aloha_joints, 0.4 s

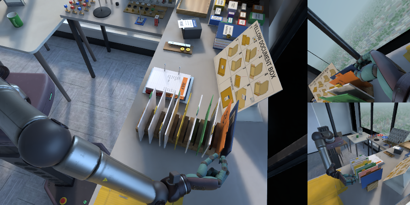R joints 33 75 15 64 -68 -51 114, 783 -117 216, 51 85 -14, 86 -51 2, 7, tips 15 36 124, 24 58 125, 6 58 125, -9 40 66, -21 39 60. Torso joints 891. Base. Camera 589 -329 882, -4 54 -84, 100 5 -2
[0.571, 1.311, 0.258, 1.125, -1.191, -0.896, 1.995, 0.08, 0.015, 0.036, 0.124, 0.024, 0.058, 0.125, 0.006, 0.058, 0.125, -0.009, 0.040, 0.066, -0.021, 0.039, 0.060, 0.891, 0.000, 0.000, 0.000]

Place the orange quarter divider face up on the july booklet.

[0.554, 1.354, 0.262, 1.095, -1.170, -0.890, 1.968, 0.08, 0.015, 0.035, 0.124, 0.024, 0.058, 0.125, 0.006, 0.058, 0.125, -0.010, 0.040, 0.066, -0.021, 0.039, 0.060, 0.891, 0.000, 0.000, 0.000]
